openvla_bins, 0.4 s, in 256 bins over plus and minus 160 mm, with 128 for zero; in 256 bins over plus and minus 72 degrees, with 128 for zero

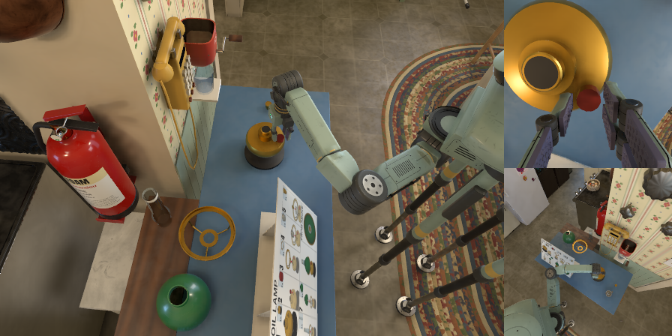R 98 -115 1217, -1 49 87, 93 -31 18, 32. Base. Camera 1153, 0 -49 -87

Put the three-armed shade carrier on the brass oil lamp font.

125 88 90 132 139 130 157 128 128 128
